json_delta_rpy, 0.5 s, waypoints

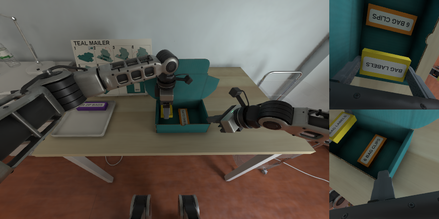R 411 -191 826, 50 43 -75, 65 -76 0, 0. L 473 -8 832, -1 0 -100, -100 -1 1, 88. Base. Head 0 48. Camera 118 0 1214, 67 0 -74, 0 -100 0

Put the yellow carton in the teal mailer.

{"right": {"position": {"x": 0.1, "y": -0.9, "z": -8.6}, "rotation": {"roll": -0.5, "pitch": 1.1, "yaw": -0.3}}, "left": {"position": {"x": 2.2, "y": -7.5, "z": -68.6}, "rotation": {"roll": -0.2, "pitch": -0.3, "yaw": 0.0}, "grip": 0.76}}
